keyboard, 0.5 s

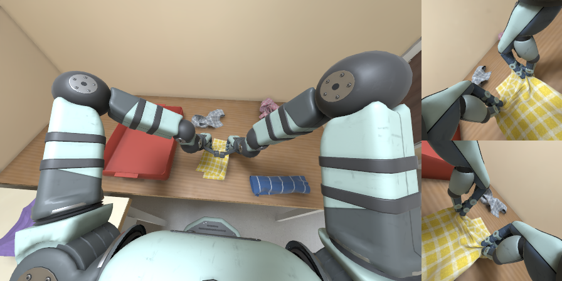R 86 568 341, -12 99 -1, -9 0 100, 0, tips 13 34 104, 22 43 106, 5 43 103, -8 36 47. L -10 562 348, 12 99 -2, -23 1 -97, 0, tips 12 -38 103, 23 -42 105, 5 -48 103, -8 -36 47. Base. Head 5 55. Camera 639, 0 82 57, 100 0 0

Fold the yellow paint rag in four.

R> d1 f2 L> d5 f3 s3 k1 l3
